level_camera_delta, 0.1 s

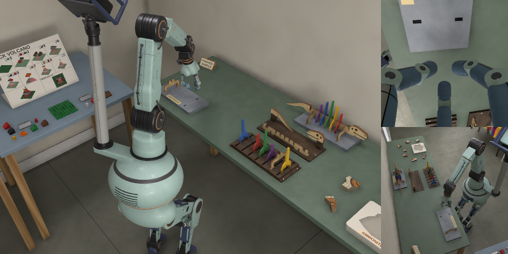R -42 1156 1728, 15 99 4, 98 -15 13, 22, tips 0 -19 146, 17 10 147, -17 10 147. Base. Camera 1282, -3 64 77, 100 5 0

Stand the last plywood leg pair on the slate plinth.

R532495458501501496499t500500500i499500500m501500500 B500500500
